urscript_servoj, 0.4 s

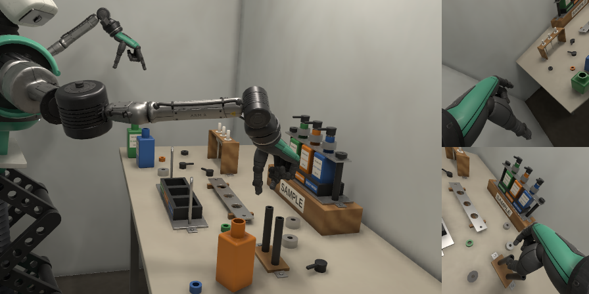R joints 71 77 -50 49 106 -75 -45, 497 -628 959, -4 11 -99, 97 25 -1, 20, tips 15 23 124, 15 71 125, 6 44 75, -10 40 66, -21 39 60. L joints 72 65 -28 93 83 -91 -5, 531 369 1113, 0 1 -100, -91 42 0, 72, tips 15 12 123, 15 -105 124, 6 -44 75, -10 -40 66, -21 -39 60. Torso joints 230. Base. Camera -62 -1340 1293, 50 82 -27, 86 -51 6
servoj([1.2378, 1.3372, -0.8652, 0.8601, 1.8581, -1.3005, -0.7916]) # right
rq_move(203) # right
set_thumb([0.015, 0.023, 0.124]) # right
set_index([0.015, 0.071, 0.125]) # right
set_middle([0.006, 0.044, 0.075]) # right
set_ring([-0.010, 0.040, 0.066]) # right
set_little([-0.021, 0.039, 0.060]) # right
servoj([1.2642, 1.1385, -0.4970, 1.6246, 1.4434, -1.5914, -0.0934]) # left
rq_move(64) # left
set_thumb([0.015, 0.012, 0.123]) # left
set_index([0.015, -0.105, 0.124]) # left
set_middle([0.006, -0.044, 0.075]) # left
set_ring([-0.010, -0.040, 0.066]) # left
set_little([-0.021, -0.039, 0.060]) # left
set_torso([0.230])
set_base([0.000, 0.000, 0.0000])

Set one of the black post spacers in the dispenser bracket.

servoj([1.3113, 1.2159, -0.8599, 0.6443, 1.7915, -1.3493, -0.9190]) # right
rq_move(202) # right
set_thumb([0.015, 0.022, 0.124]) # right
set_index([0.015, 0.072, 0.125]) # right
set_middle([0.006, 0.044, 0.074]) # right
set_little([-0.020, 0.039, 0.060]) # right
servoj([1.2649, 1.1374, -0.4976, 1.6236, 1.4430, -1.5922, -0.0935]) # left
set_index([0.015, -0.106, 0.124]) # left
set_ring([-0.010, -0.040, 0.067]) # left
set_little([-0.020, -0.039, 0.060]) # left
set_base([0.000, 0.000, 0.0001])
